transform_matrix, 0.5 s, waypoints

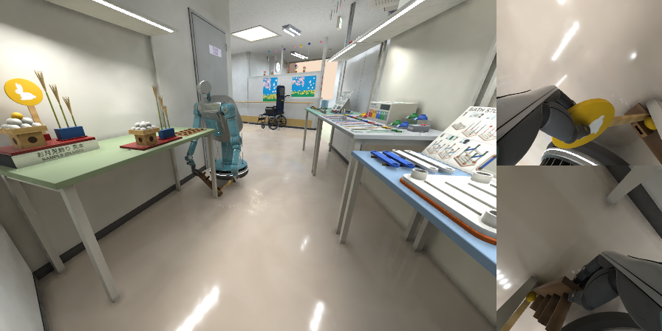R 381 -66 219, -35 80 -48, 11 -47 -87, 7, tips 14 33 124, 22 53 126, 4 55 126. L 258 320 225, -15 -85 -50, 46 -51 73, 4, tips 15 -34 124, 21 -53 126, 4 -54 125. Base. Camera 1389 1541 1036, -70 -62 -37, -66 75 -1
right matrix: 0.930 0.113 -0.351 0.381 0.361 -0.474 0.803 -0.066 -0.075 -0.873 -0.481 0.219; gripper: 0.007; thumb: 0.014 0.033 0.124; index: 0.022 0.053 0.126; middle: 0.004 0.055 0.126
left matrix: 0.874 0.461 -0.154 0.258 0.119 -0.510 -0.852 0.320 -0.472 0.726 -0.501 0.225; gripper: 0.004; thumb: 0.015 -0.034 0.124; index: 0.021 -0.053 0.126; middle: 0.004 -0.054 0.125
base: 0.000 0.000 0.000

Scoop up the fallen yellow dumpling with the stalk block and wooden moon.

right matrix: 0.933 0.098 -0.347 0.378 0.350 -0.483 0.802 -0.061 -0.089 -0.870 -0.485 0.220; gripper: 0.000; thumb: 0.018 0.068 0.107; index: 0.020 0.033 0.116; middle: 0.005 0.045 0.120
left matrix: 0.877 0.456 -0.151 0.257 0.117 -0.507 -0.854 0.321 -0.466 0.732 -0.498 0.230; gripper: 0.000; thumb: 0.015 -0.050 0.119; index: 0.020 -0.043 0.122; middle: 0.004 -0.049 0.123
